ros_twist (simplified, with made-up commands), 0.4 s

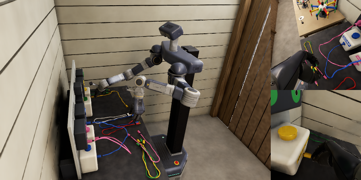R 635 -229 60, 33 -5 -94, -12 -99 1, 0, tips 17 45 125, 22 59 125, 6 51 126, -10 42 56, -22 42 51. L 442 364 257, 29 -36 -89, 12 -90 41, 24, tips 15 -27 124, 24 -66 125, 6 -66 125, -10 -40 66, -21 -39 59. Base. Camera 672 1299 1014, -22 -83 -51, -97 25 2

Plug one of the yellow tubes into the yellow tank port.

right_twist: {linear: {x: 0.023, y: 0.003, z: 0.005}, angular: {x: -0.01, y: -0.01, z: 0.00}}
right_gripper: {position: 0.000}
right_thumb: {thumb_x: 0.000, thumb_y: 0.000, thumb_z: 0.000}
right_index: {index_x: 0.000, index_y: -0.003, index_z: -0.001}
right_middle: {middle_x: 0.000, middle_y: -0.002, middle_z: 0.000}
right_ring: {ring_x: 0.000, ring_y: 0.003, ring_z: -0.001}
right_little: {little_x: 0.000, little_y: 0.000, little_z: 0.000}
left_twist: {linear: {x: -0.003, y: 0.000, z: 0.001}, angular: {x: 0.00, y: 0.00, z: 0.00}}
left_gripper: {position: 0.024}
left_thumb: {thumb_x: 0.000, thumb_y: 0.000, thumb_z: 0.000}
left_index: {index_x: 0.000, index_y: 0.000, index_z: 0.000}
left_middle: {middle_x: 0.000, middle_y: 0.000, middle_z: 0.000}
left_ring: {ring_x: 0.000, ring_y: 0.000, ring_z: 0.000}
left_little: {little_x: 0.000, little_y: 0.000, little_z: 0.000}
cmd_vel: {linear: {x: -0.001, y: 0.000}, angular: {z: -0.004}}
